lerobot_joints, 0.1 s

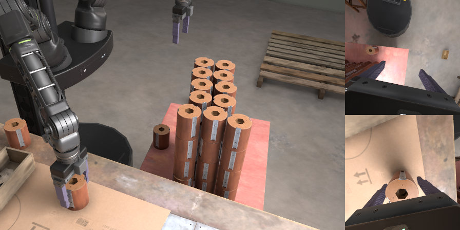R joints 48 36 7 87 -26 46 -26, 434 -552 258, 0 0 -100, 0 100 0, 94. L joints -6 11 -12 114 -22 56 6, 449 278 423, 0 0 -100, 0 100 0, 110. Torso joints 532. Camera 938 -1107 1101, -27 74 -61, 93 37 4
{"right_j1.pos": 48.1, "right_j2.pos": 35.7, "right_j3.pos": 7.0, "right_j4.pos": 87.3, "right_j5.pos": -26.2, "right_j6.pos": 46.1, "right_j7.pos": -26.4, "right_grip.pos": 85, "left_j1.pos": -5.6, "left_j2.pos": 10.7, "left_j3.pos": -11.7, "left_j4.pos": 113.5, "left_j5.pos": -21.7, "left_j6.pos": 55.9, "left_j7.pos": 6.4, "left_grip.pos": 100, "t1.pos": 531.6}

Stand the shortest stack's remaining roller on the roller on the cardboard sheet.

{"right_j1.pos": 47.9, "right_j2.pos": 34.3, "right_j3.pos": 7.2, "right_j4.pos": 87.6, "right_j5.pos": -25.8, "right_j6.pos": 47.4, "right_j7.pos": -26.7, "right_grip.pos": 100, "left_j1.pos": -5.6, "left_j2.pos": 10.7, "left_j3.pos": -11.7, "left_j4.pos": 113.5, "left_j5.pos": -21.7, "left_j6.pos": 55.9, "left_j7.pos": 6.4, "left_grip.pos": 100, "t1.pos": 531.6}
